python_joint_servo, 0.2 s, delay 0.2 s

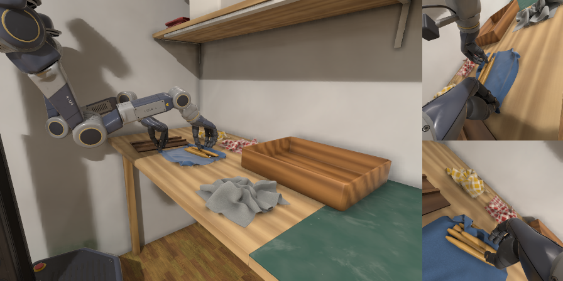R joints -33 34 35 76 -6 -66 -21, 606 -84 804, 5 1 -100, 95 29 6, 24, tips 15 28 124, 21 66 125, 4 66 125, -13 66 122, -27 68 109. L joints -8 7 -18 102 3 -68 -1, 451 17 785, 5 -2 -100, -88 47 -5, 0, tips 13 -48 122, 22 -48 125, 3 -46 124, -13 -47 122, -28 -49 109. Torso joints 554. Base. Camera 226 -893 1070, 44 86 -27, 89 -46 1
right.servo_j([-0.576, 0.590, 0.617, 1.326, -0.101, -1.148, -0.363])
right.gripper.move(0.024)
right.move_thumb(0.015, 0.028, 0.124)
right.move_index(0.021, 0.066, 0.125)
right.move_middle(0.004, 0.066, 0.125)
right.move_ring(-0.013, 0.066, 0.122)
right.move_little(-0.027, 0.068, 0.109)
left.servo_j([-0.139, 0.115, -0.317, 1.779, 0.050, -1.186, -0.021])
left.gripper.move(0.000)
left.move_thumb(0.013, -0.048, 0.122)
left.move_index(0.022, -0.048, 0.125)
left.move_middle(0.003, -0.046, 0.124)
left.move_ring(-0.013, -0.047, 0.122)
left.move_little(-0.028, -0.049, 0.109)
torso.move(0.554)
base.move(0.000, 0.000, 0.000)

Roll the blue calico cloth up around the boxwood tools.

right.servo_j([-0.573, 0.577, 0.618, 1.298, -0.093, -1.111, -0.364])
right.gripper.move(0.022)
right.move_thumb(0.015, 0.029, 0.124)
right.move_index(0.021, 0.065, 0.125)
left.move_thumb(0.018, -0.070, 0.111)
left.move_index(0.019, -0.033, 0.118)
left.move_middle(0.005, -0.039, 0.121)
left.move_ring(-0.013, -0.048, 0.122)
